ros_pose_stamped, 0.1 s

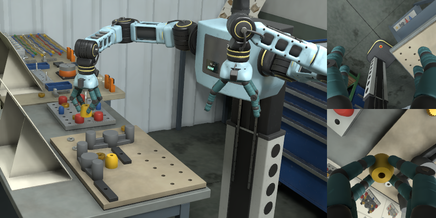R 443 -360 130, 1 0 -100, -48 87 0, 18, tips 20 -17 130, 19 18 130, -19 19 131, -19 -19 131. L 434 317 334, 0 0 -100, 57 -82 0, 112, tips 19 66 131, 19 -66 131, -19 -66 131, -19 66 131. Base. Camera 1522 1199 831, -64 -68 -35, -74 67 5
right_pose: {position: {x: 0.4433, y: -0.3604, z: 0.1296}, orientation: {x: -0.250, y: 0.968, z: -0.001, w: 0.002}}
right_gripper: {position: 0.0184}
right_thumb: {thumb_x: 0.0196, thumb_y: -0.0167, thumb_z: 0.1296}
right_index: {index_x: 0.0186, index_y: 0.0179, index_z: 0.1301}
right_middle: {middle_x: -0.0186, middle_y: 0.0187, middle_z: 0.1305}
right_ring: {ring_x: -0.0186, ring_y: -0.0191, ring_z: 0.1305}
left_pose: {position: {x: 0.4335, y: 0.3168, z: 0.3340}, orientation: {x: 0.955, y: 0.297, z: -0.001, w: 0.000}}
left_gripper: {position: 0.1117}
left_thumb: {thumb_x: 0.0186, thumb_y: 0.0661, thumb_z: 0.1310}
left_index: {index_x: 0.0186, index_y: -0.0661, index_z: 0.1310}
left_middle: {middle_x: -0.0186, middle_y: -0.0661, middle_z: 0.1310}
left_ring: {ring_x: -0.0186, ring_y: 0.0661, ring_z: 0.1310}
base: {forward: 0.0000, left: 0.0000, turn_left: 0.000}

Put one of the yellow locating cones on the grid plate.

right_pose: {position: {x: 0.4158, y: -0.4162, z: 0.1649}, orientation: {x: -0.251, y: 0.968, z: 0.000, w: -0.001}}
right_gripper: {position: 0.0034}
right_thumb: {thumb_x: 0.0190, thumb_y: -0.0055, thumb_z: 0.1251}
right_index: {index_x: 0.0186, index_y: -0.0024, index_z: 0.1208}
right_middle: {middle_x: -0.0186, middle_y: -0.0037, middle_z: 0.1201}
right_ring: {ring_x: -0.0186, ring_y: 0.0035, ring_z: 0.1201}
left_pose: {position: {x: 0.4332, y: 0.3166, z: 0.3343}, orientation: {x: 0.955, y: 0.297, z: 0.000, w: 0.000}}
base: {forward: -0.0001, left: 0.0001, turn_left: 0.000}
